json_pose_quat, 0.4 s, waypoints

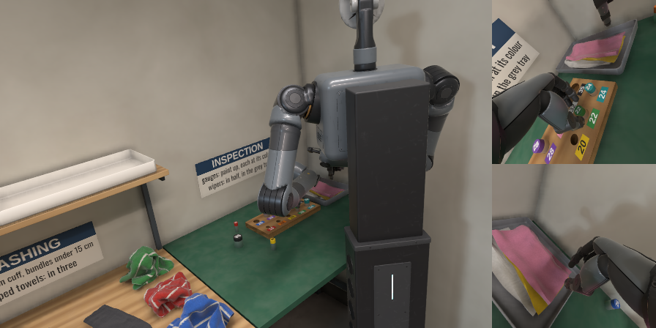R 512 5 113, 10 6 -99, 82 -56 5, 11, tips 17 27 124, 25 66 125, 6 43 74, -13 40 67. L 367 198 68, 4 3 -100, -100 -1 -4, 32, tips 17 -22 124, 26 -71 125, 6 -71 124, -13 -40 67. Base. Camera -1007 341 770, 94 4 -34, -1 -99 -13
{"right": {"position": [0.512, 0.005, 0.113], "rotation": [0.003, -0.882, -0.467, -0.058], "gripper": 0.011, "thumb": [0.017, 0.027, 0.124], "index": [0.025, 0.066, 0.125], "middle": [0.006, 0.043, 0.074], "ring": [-0.013, 0.040, 0.067]}, "left": {"position": [0.367, 0.198, 0.068], "rotation": [0.023, -0.710, 0.703, -0.004], "gripper": 0.032, "thumb": [0.017, -0.022, 0.124], "index": [0.026, -0.071, 0.125], "middle": [0.006, -0.071, 0.124], "ring": [-0.013, -0.040, 0.067]}, "base": [0.000, 0.000, 0.000]}

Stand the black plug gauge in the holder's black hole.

{"right": {"position": [0.511, 0.005, 0.113], "rotation": [0.002, -0.883, -0.466, -0.059], "gripper": 0.012, "thumb": [0.017, 0.026, 0.124], "middle": [0.006, 0.043, 0.075]}, "left": {"position": [0.330, 0.250, 0.084], "rotation": [0.023, -0.720, 0.694, -0.003], "gripper": 0.049, "thumb": [0.017, -0.012, 0.124], "index": [0.027, -0.081, 0.125], "middle": [0.006, -0.081, 0.124]}}
